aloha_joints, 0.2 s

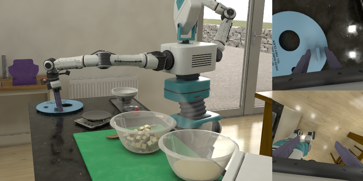R joints -7 143 51 89 149 -114 41, 300 -250 435, 0 0 -100, 0 -100 0, 128. L joints 105 73 -124 33 -66 90 -148, 352 712 33, -4 -15 -99, -97 25 0, 51. Torso joints 388. Base. Camera -1359 1459 590, 77 -59 -24, -60 -80 1
[1.827, 1.279, -2.163, 0.575, -1.157, 1.574, -2.579, 0.40, -0.116, 2.488, 0.882, 1.549, 2.597, -1.992, 0.718, 1.00, 0.388, 0.000, 0.000, 0.000]

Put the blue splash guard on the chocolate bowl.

[1.827, 1.279, -2.162, 0.573, -1.157, 1.574, -2.580, 0.08, -0.116, 2.488, 0.882, 1.549, 2.597, -1.992, 0.718, 1.00, 0.388, 0.000, 0.000, 0.000]
